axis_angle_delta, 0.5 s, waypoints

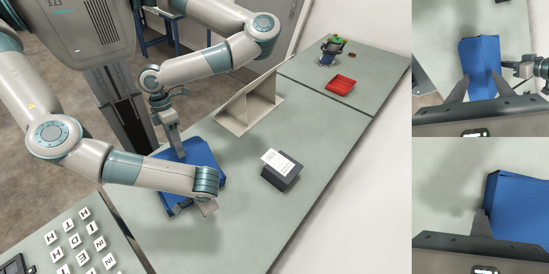R 634 64 40, -21 0 -98, -98 3 21, 0. L 474 81 173, 36 -1 -93, 93 -3 36, 68. Base. Camera 856 -40 723, -53 34 -78, 55 84 -1

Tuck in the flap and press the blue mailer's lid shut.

right position: -0.1 0.0 -0.1; rotation: 0.45 -0.72 0.52 0.2
left position: 1.6 -0.1 -4.9; rotation: -0.34 0.89 -0.30 0.1; gripper: 6.8
base: 0.0 0.0 0.0
